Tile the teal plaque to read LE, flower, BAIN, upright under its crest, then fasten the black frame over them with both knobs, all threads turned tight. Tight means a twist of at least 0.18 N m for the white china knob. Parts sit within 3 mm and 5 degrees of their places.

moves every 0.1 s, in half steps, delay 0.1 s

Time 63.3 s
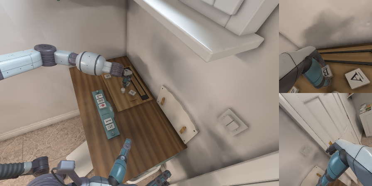C551 R513609273553540575578510439119t521486652i530630654m506630655e454656160 L493706439500600500456500410026t521475653i522410655m509446585e365640428

L494458490m500500496e492478510
L488432477500514500500e476468519
L481424460500536500500e453466526
L474440453500558500500t501486498m500498498e439468530
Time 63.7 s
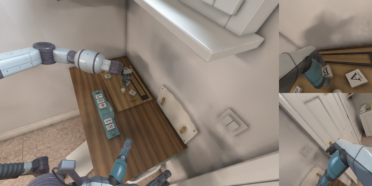C551 R513610273553540575578510439119t521486652i530630654m506630655e453656160 L492699437500600500453500412026t521474653i522410655m509446581e363636429

L472460454497568499500e432472527
L474484457497574502500e435478523
L478494460496576500500e443480518
L478500460497576499500e450484514
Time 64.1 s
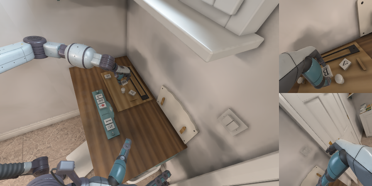C551 R513609273553540575578510439119t521486652i530630654m506630655e453656160 L487690428500600501420500440027t521474653i522410655m509444579e351630435

L476498461497574499500e458484511
L476500461497574499500e470488509
L478502460496576500500e480492505
L479502461496576500500e492494502
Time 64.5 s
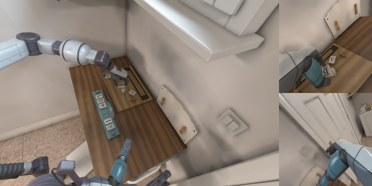C551 R513610273553540575578510439119t521486652i530630654m506630655e453656160 L482690419500600501400500494027t521474653i522410655m509444579e342627437

L479500461496576500500
L479502461497576502500
L478500460498576501500
L478500460498576501500
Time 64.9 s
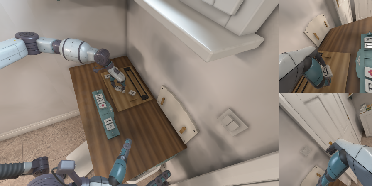C551 R513609273553540575578510439119t521486652i530630654m506630655e453656160 L478690412500600501408500539027t521474653i522410655m509444579e342627437

L478500460497574502500
L478500460497574502500e542512489
L480502459497576502500e550510486
L479500461498576501500e556508485
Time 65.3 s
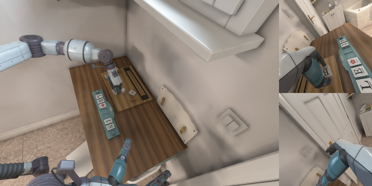C551 R513609273553540575578510439119t521486652i530630654m506630655e453656160 L473690404501600501439500579027t521474653i522410655m509444579e348630435

L480500459499576503500e561510482
L478500460499576503500e560506480
L480500459499576503500e564506478
L479500461499574503500e564502478
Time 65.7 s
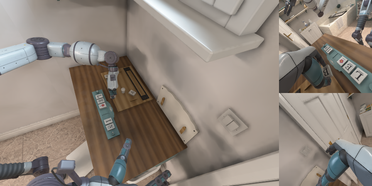C551 R513610273553540575578510439119t521486652i530630654m506630655e454656160 L469690396501600500487500599027t521474653i522410655m509444579e358632432

L478500460499576503500e561502477
L478500460499576503500e558500477
L480502459499576503500e557500475
L479506457500574504500e553502475
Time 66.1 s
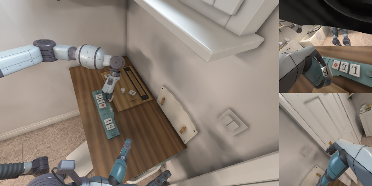C551 R513609273553540575578510439119t521486652i530630654m506630655e454656160 L464690388501600500538500593027t521474653i522410655m509444579e369632428

L478510455501576502500e550488479
L475522454501572502500e547468485
L475538454501562502500e543464486
L476554461499546503500e533488485
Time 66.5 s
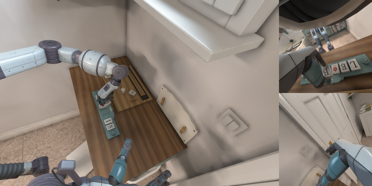C551 R513609273553540575578510439119t521486652i530630654m506630655e454656160 L460692379501600500578499562027t521474653i522410655m509444579e378630425

L482558471499524503500e518512487
L490548483501508502500
L498524492
L499506498
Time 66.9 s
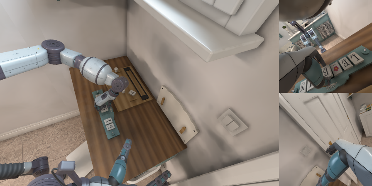C551 R513610273553540575578510439119t521486652i530630654m506630655e453656160 L456703373500600500590500544027t521474653i522410655m509444579e383630423

hold
hold
hold
hold
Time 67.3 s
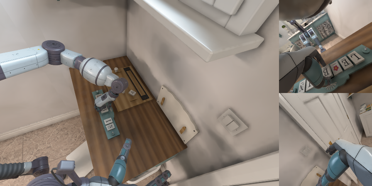C551 R513609273553540575578510439119t521486652i530630654m506630655e453656160 L456704373500600500590500544027t521474653i522410655m509444579e383630422

hold
L502500499498502497500
L501502497497502495500
L501504497
L500504500
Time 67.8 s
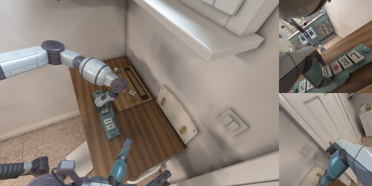C551 R513609273553540575578510439119t521486652i530630654m506630655e453656160 L456704372502600499590499544027t521474653i522410655m509444579e382630423

L502506499
L500506500
L500506500
L500504500
